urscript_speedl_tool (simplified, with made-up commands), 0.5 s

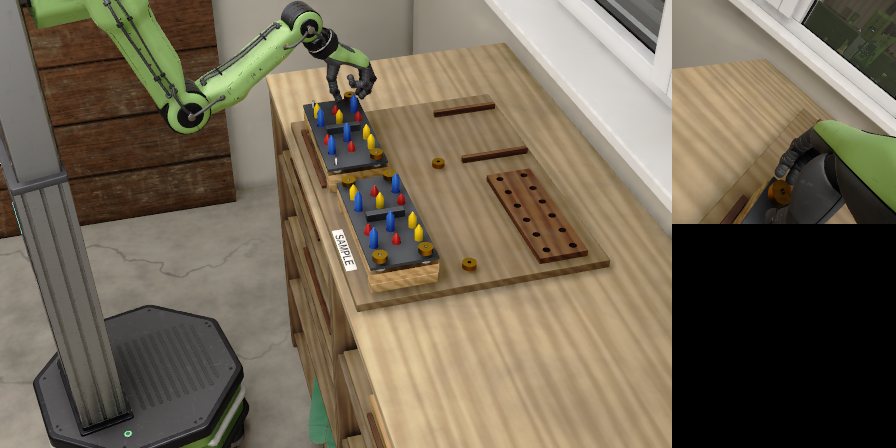R -6 966 1740, 0 100 0, 92 0 40, 35, tips 16 22 124, 24 72 125, 6 71 125, -10 40 65. Base. Camera 1060, -2 60 80, 100 4 0

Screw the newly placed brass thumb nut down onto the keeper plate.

speedl(in_tool([-0.013, 0.002, 0.000, 0.00, 0.00, 0.03]), a=5)
rq_move(163)
set_thumb([-0.002, 0.000, 0.000])
set_index([0.000, 0.000, 0.000])
set_middle([0.000, 0.000, 0.000])
set_ring([0.000, 0.000, 0.000])
set_base([0.000, 0.000, 0.000])
